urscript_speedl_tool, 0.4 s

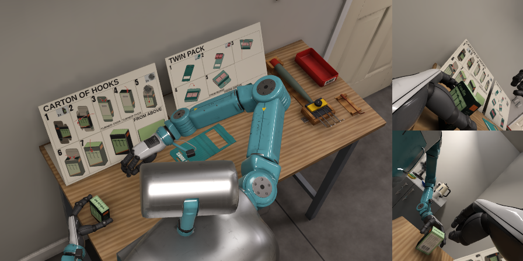R -68 1368 886, -43 86 -29, -72 -52 -46, 8, tips 15 35 125, 21 58 126, 4 58 125. L -168 1503 825, 73 -4 69, 69 3 -73, 89, tips 15 5 125, 21 -99 126, 4 -98 125. Base. Camera 1567, 7 79 61, 100 -9 0

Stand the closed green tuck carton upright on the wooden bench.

speedl(in_tool([0.000, 0.000, 0.000, 0.00, 0.00, 0.00]), a=5) # right
rq_move(233) # right
set_thumb([0.000, 0.000, 0.000]) # right
set_index([0.000, 0.000, 0.000]) # right
set_middle([0.000, 0.000, 0.000]) # right
speedl(in_tool([0.023, 0.000, -0.085, 0.00, 0.00, 0.00]), a=5) # left
rq_move(19) # left
set_thumb([0.000, 0.000, 0.000]) # left
set_index([0.000, 0.000, 0.000]) # left
set_middle([0.000, 0.000, 0.000]) # left
set_base([0.000, 0.000, 0.000])
